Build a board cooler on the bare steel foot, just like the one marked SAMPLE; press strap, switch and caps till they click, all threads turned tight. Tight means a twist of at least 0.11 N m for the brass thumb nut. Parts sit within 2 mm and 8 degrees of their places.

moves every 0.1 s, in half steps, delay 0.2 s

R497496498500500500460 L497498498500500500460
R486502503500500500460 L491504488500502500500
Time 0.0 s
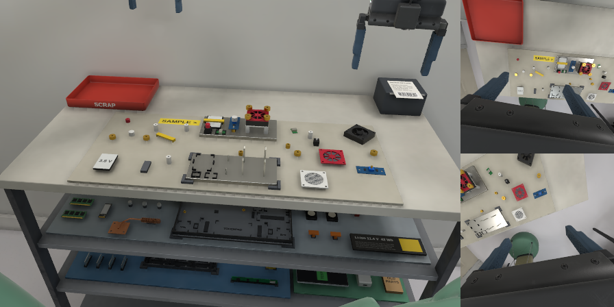C535 R573569415500600500597500475110e617533298 L455563494500600500597500475110e350527423

R470512512500500500460 L484514472500504500500
R446526524500498500460 L472530453500516500500
R426538535500496500460e477486566 L463546436501534498500e445530498
R413546541500494500500e471484576 L456558425500546500500e435536496
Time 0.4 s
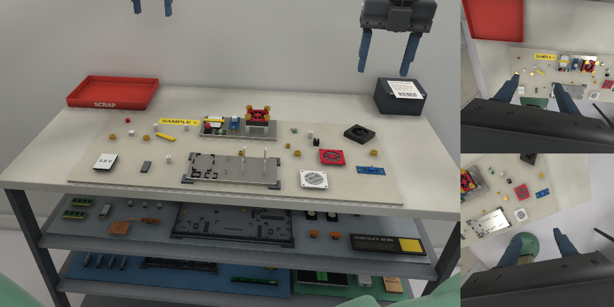C535 R569571417500600500597500475053e617533300 L453565490499600500596501473070e347527423

R408550541e468488581 L454562421498550499500e436540494
R413554541500496500500e468494581 L458564422498552499500e439544497
R415558541502494501500e466498585 L458568422500552500500e442546496
R418556540502494501500e464500584 L461566425500550500500e447544494
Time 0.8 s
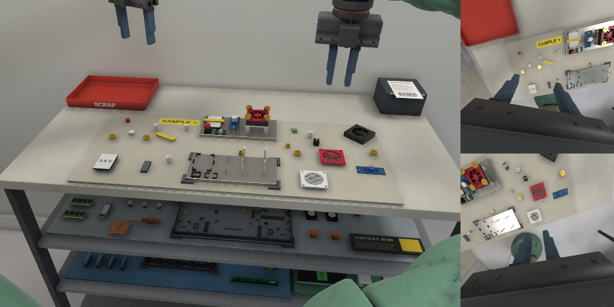C535 R551582426500600499598500478024e612530313 L444578475500600501582500443070e332533420

R416560539502496501500e461506586 L459570424497550501500e449548493
R416560539500496500500e460510588 L461572428497550501500e453550493
R420562536500494500500e458512587 L462574431498550499500e456550492
R425568537502494501500e457516584 L464576435500550500500e458548492
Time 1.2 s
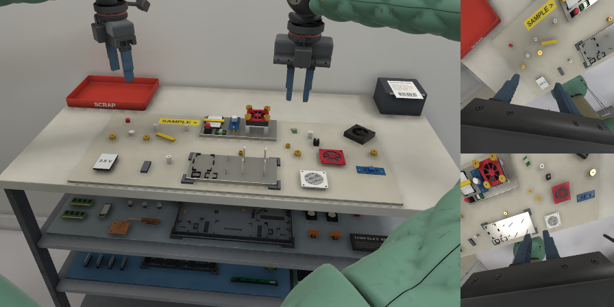C535 R534595435500600500598500482024e605529328 L436593459500600500555500417070e318541418

R426574535502494501500 L466580436500552500500e460552493
R432576532 L469584442499550502500e470550496
R439584529500496500500 L472588446499550502500e470552496
R451586524502496501500 L480588456498544499500e479552499
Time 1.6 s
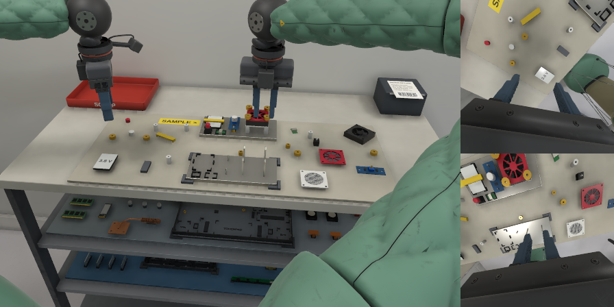C535 R518610443500600499599500486024e597531344 L429610446500600501521501402070e307551415

R465578516502496501500 L486580469498534499500e489546503
R479564508 L493564480500522500500e499536506
R490546501 L496544491e505526508
R498524499 L499524495
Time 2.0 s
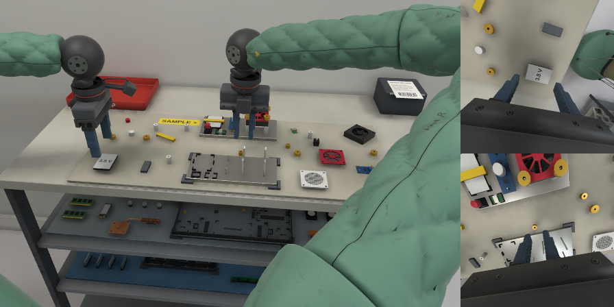C535 R508628448500600499599500489024e590536356 L424629438500600500492500400070e302560413

R501508498 L500508496500500500500
hold
hold
hold
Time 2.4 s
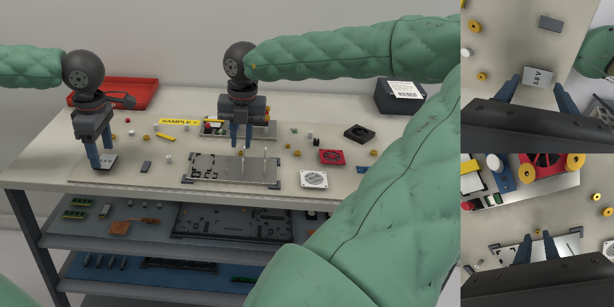C535 R507633449500600500599500489024e589539359 L424633437500600500490500401070e301563413

hold
hold
L501496498
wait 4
R502496497 L502494497
R503496495
hold
hold
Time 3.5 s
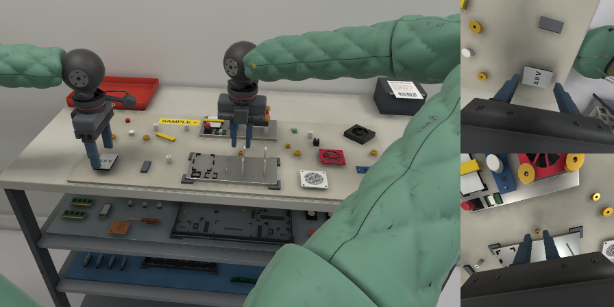C535 R507633449500600500599500489024e589539359 L424633438500600500490500401070e301563413

L502498497
R499508497 L505502499
R500518496 L508508498
R502522497500498500500 L505514499500502500500
R501518498 L503514499
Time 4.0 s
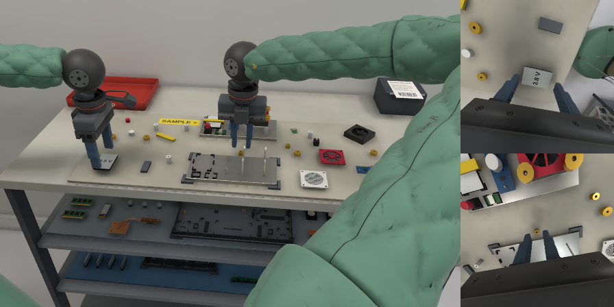C535 R508633448500600500599500489024e589540359 L425633437500600500490500401070e301563414

R499512497 L501510498
R499506497 L501504498
L499500497
hold
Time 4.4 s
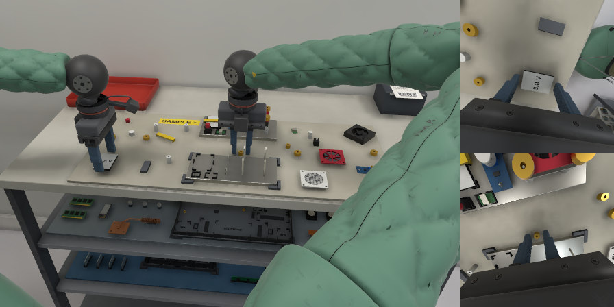C535 R507638448500600500599500490024e589542360 L425637438500600500489500401070e302565415

L502498497
hold
hold
hold
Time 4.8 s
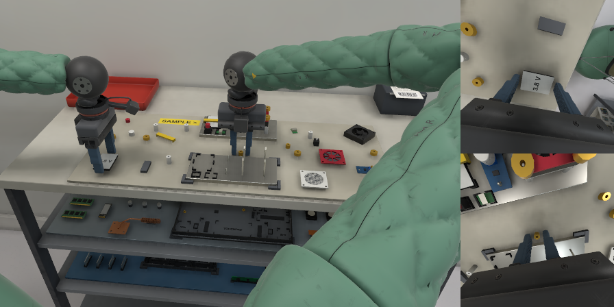C535 R507638448500600500599500490024e589542360 L425637437500600500489500401070e302565415

R501496498500500500476
hold
hold
hold
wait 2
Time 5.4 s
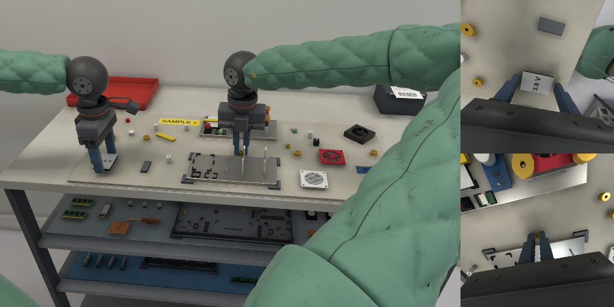C535 R507638448500600500599500490010e589542360 L425637437500600500489500401070e302565415

R499482495
R494466490
R484450476
R474446461
R470456457e494478494
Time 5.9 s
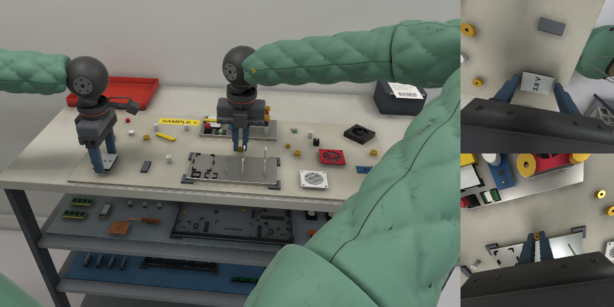C535 R506634447500600500599500490010e590541359 L425637437500600500489500401070e302565415

R471474462e494484499
R479494473
R490506485
R498514492
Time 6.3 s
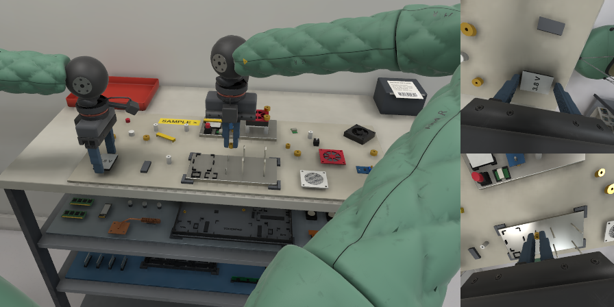C535 R500627439500600500599500490010e589535356 L425637437500600500489500401070e302565415

R500512496
R501508498
R501502498
R501500498
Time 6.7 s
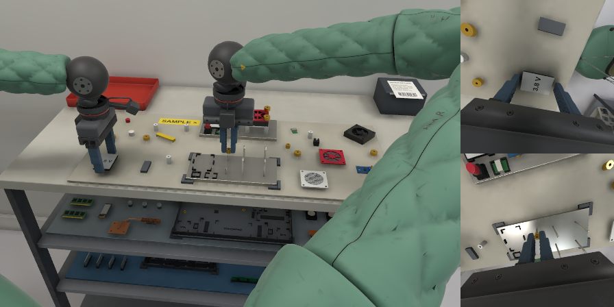C535 R500630438500600499599500490010e589536357 L425637438500600500489500401070e302565415

hold
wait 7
R499502497
R499506497
R499506497
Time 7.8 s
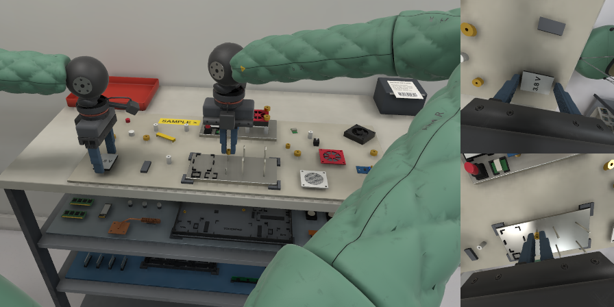C535 R500630438500600500599500490010e589536357 L425637437500600500489500401070e302565415

R502504497
R502504497
R501504498
hold
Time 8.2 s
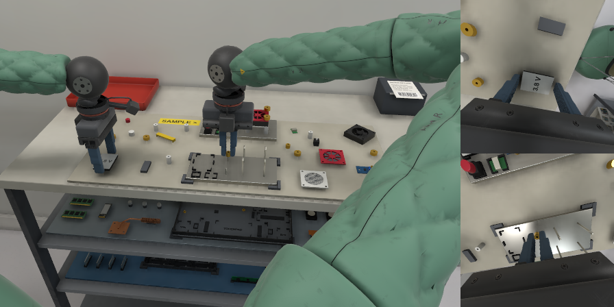C535 R499632438500600500599500490010e589537358 L425637437500600500489500401070e302565415

hold
hold
R502506497 L501496498500500500477
R502516497
R501514498
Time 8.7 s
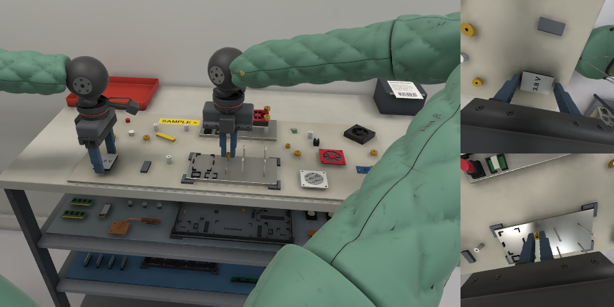C535 R499633438500600500599500490010e589538358 L425637437500600500489500401070e302565415

R501506498
R501502498
R500502496
hold
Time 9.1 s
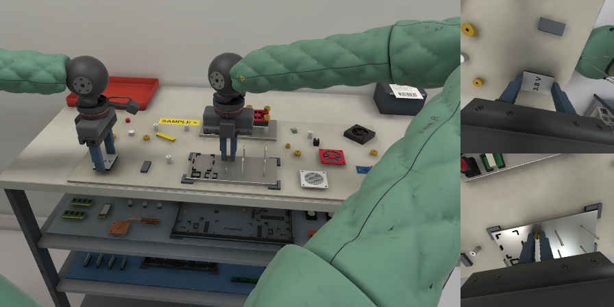C535 R499636438500600500599500490010e589539359 L425637438500600500489500401059e302565415

R501500498
hold
hold
R501500498502500501514
hold
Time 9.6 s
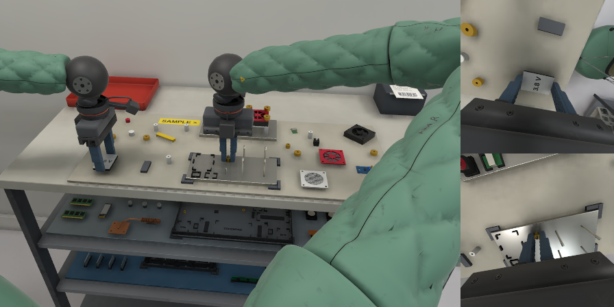C535 R499636438500600500599500490010e589540359 L425637437500600500489500401059e302565415

hold
hold
R501484498e491496507 L505488499
R501462498e493486500 L515472498
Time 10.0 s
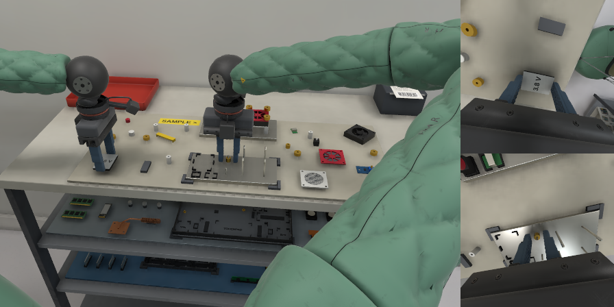C535 R499636438499600500599501490024e590540359 L425637438500600500489500401059e302565415

R510440503500510500500e497480493 L540460496
R526426518500528500500e499478490 L572458496
R549426539500546500500e500478488 L600464496
R568446554500556500500e496486495 L609472497
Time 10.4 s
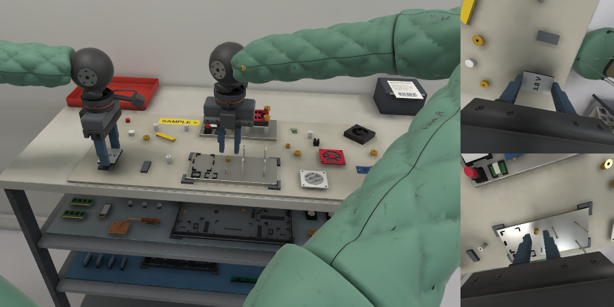C535 R501628439500600500599500484024e590536357 L431631437501600500489500401059e305563416

R580466566500562500500 L610480498e610484546
R584484571500564500500 L610486498e614488542
R585498572500564500500 L611492496e618498540
R583508568501562498500 L610498495e614504535
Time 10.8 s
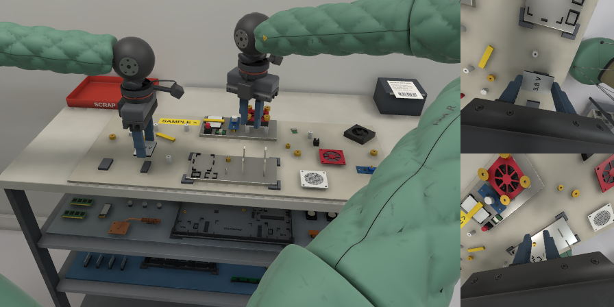C535 R515618452499600500584500445024e590531353 L454627437500600500489500401059e326558426

R583518568501562498500 L604504497e608508529
R580528569501562498500 L593510497e598514523
R573538562501560498500 L569516497
R560544552503552499500 L540520498
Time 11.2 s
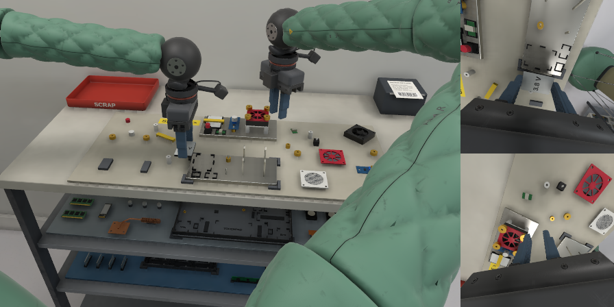C535 R534621467499600499551500414024e589533356 L477627437500600499489499401059e349556433

R540546535503536499500 L514520499
R519538518501518498500 L502514497
R504524505501504498500 L498508496
L497504498
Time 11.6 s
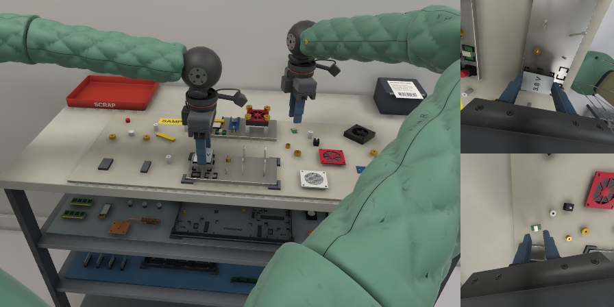C535 R545631477499600500519500402024e587539361 L485632437500600500489500401059e360559435

L498502499
hold
hold
hold
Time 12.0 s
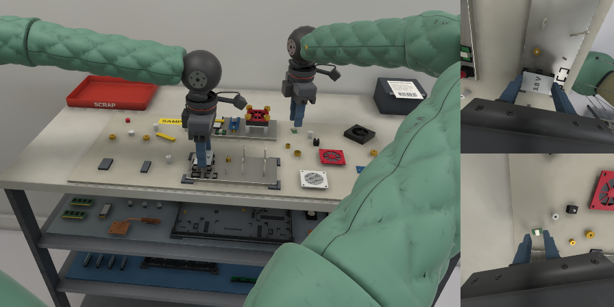C535 R546633477500600500519500402024e587541362 L485633437500600500489500401059e360560435

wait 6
R496496500 L496496500
hold
hold
hold
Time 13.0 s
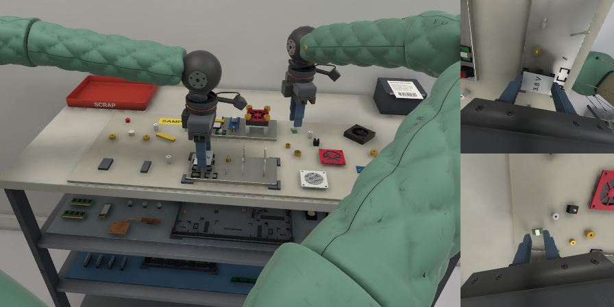C535 R546633477500600500519500402024e587541362 L485633437500600500489500401059e360560435

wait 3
R498508496500506500500 L498498496
R499518495500510500500e497530517 L498500496
R499520497e502542515 L499504497
R498516499e502544515 L499506497
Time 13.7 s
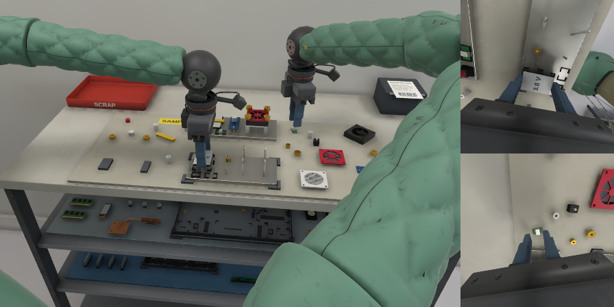C535 R545634477500600500517500402024e587541362 L485633437500600500489500401059e359560435

R498510499 L498504499
R497504498 L497502498
L497500498
R497496498 L497502498
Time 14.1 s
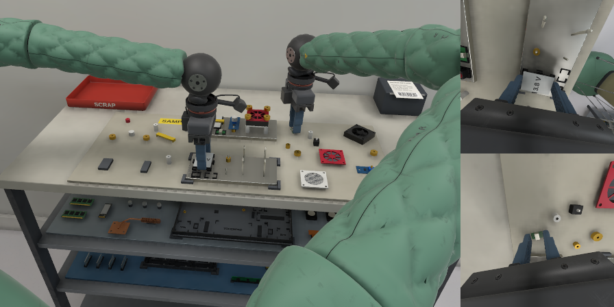C535 R546638477500600500515500401024e589546362 L485635437500600500489500401059e360561435

hold
hold
hold
hold
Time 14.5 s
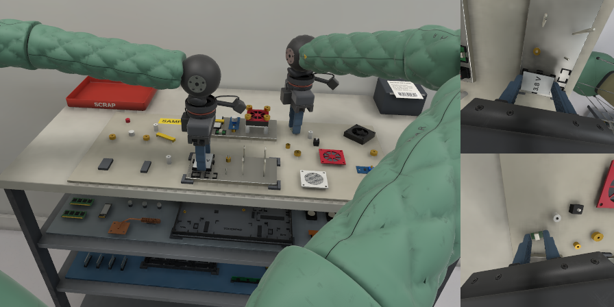C535 R546639477500600500515500401024e589546362 L485636437500600500489500401059e360561435

R497496498500500500476 L498496499502500501510
L498496499502500501509
L499496497500500500500
hold
L498498499
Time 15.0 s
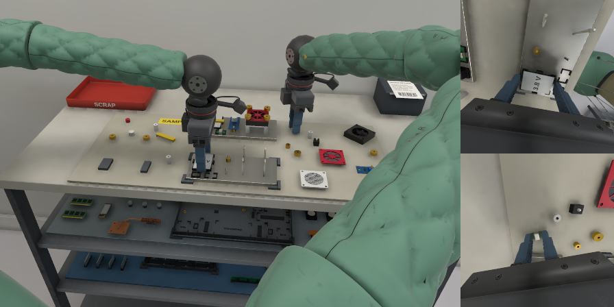C535 R545639477500600500515500401009e589546362 L485636437500600500489500401068e360561435

hold
hold
hold
R490478489501498498500 L497478498
R480460479501492498500 L496460500500498500500e504484498
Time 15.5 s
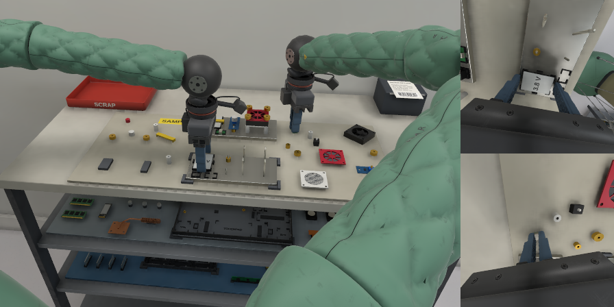C535 R545639477500600500515500401008e589546362 L485636437500600500489500401068e360561435

R457448458500474500500 L485446510500486500500
R440450441499458502500 L470446524500472500500
R429456432500450500500 L449452542500452500500
R424462429498448499500e501486491 L433458558500436500500e447486487
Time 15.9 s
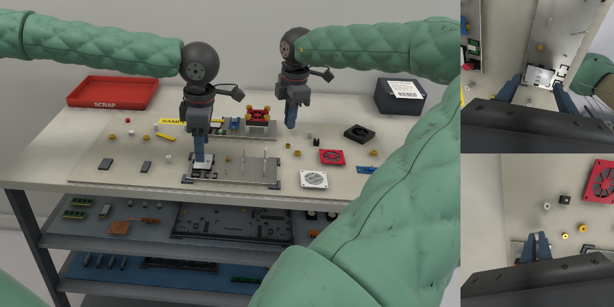C535 R539631471500600501528501404008e590543359 L483628438500600500496500400068e358557434

R422468428498446499500e499486495 L424464564500428500500e444486485
R419472424499446502500e500492496 L422470568500426500500e444492485
R422476424499448502500e501496498 L422480568500428500500e450498487
R420482423497448501500e495498504 L423486566500430500500e453502486
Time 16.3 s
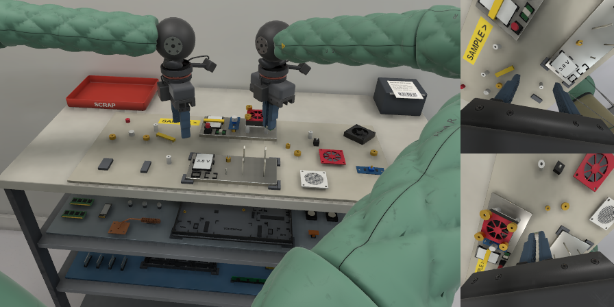C535 R523624456500600501562500422008e592537354 L469620451500600500542500409068e346552431

R419490421498446499500e492500509 L429494560502436501500e462506489
R419496424500446500500e490504513 L440504550502448501500e474510494
R421504425499448502500e490506517 L460512532500468500500
R423516426499450502500e486512524 L479516516
